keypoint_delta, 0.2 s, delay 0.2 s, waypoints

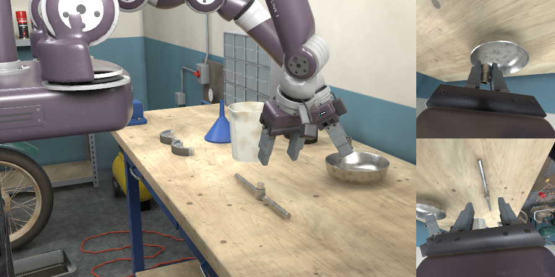R 132 305 926, -14 91 40, -93 1 -36, 55. L 314 351 1096, 48 86 -15, 27 2 96, 23. Camera 432, -1 28 96, 100 2 0

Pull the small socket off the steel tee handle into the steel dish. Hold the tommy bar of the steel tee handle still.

R499501499500499502500499503 L519515503496498491513499535
